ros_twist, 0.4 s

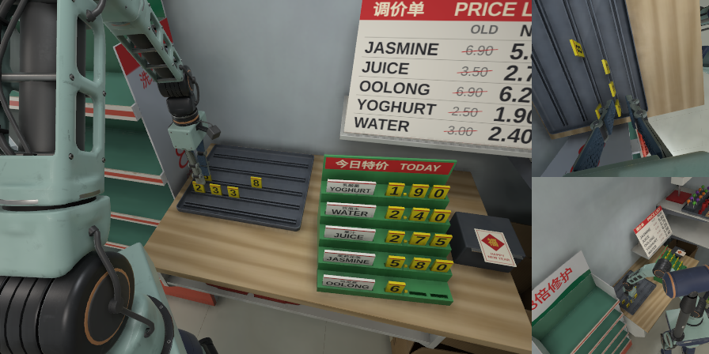R 299 403 112, 1 0 -100, -72 -70 0, 26. Base. Camera 155 -230 658, 36 64 -68, 85 -53 -5

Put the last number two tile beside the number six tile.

twist: {linear: {x: -0.026, y: 0.075, z: -0.049}, angular: {x: 0.00, y: 0.00, z: -0.02}}
gripper: {position: 0.026}
cmd_vel: {linear: {x: 0.000, y: 0.000}, angular: {z: 0.000}}
